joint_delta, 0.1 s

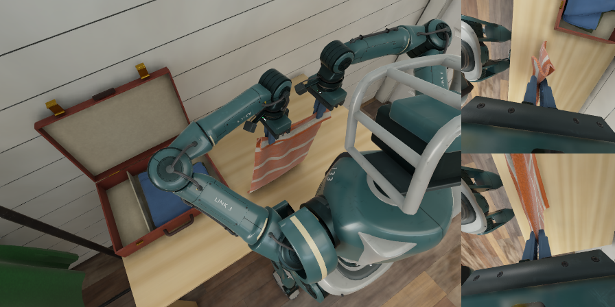R joints 120 35 -87 116 121 -96 -6, 332 -95 406, 1 0 -100, 100 0 1, 4. L joints 124 34 -92 115 -57 93 -8, 332 90 409, 1 0 -100, 100 0 1, 8. Torso joints 461. Base. Camera -14 360 1006, 51 -20 -84, -49 -87 -9

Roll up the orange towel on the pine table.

R526496525490537474515496 L525497524487537528505498 B500500500
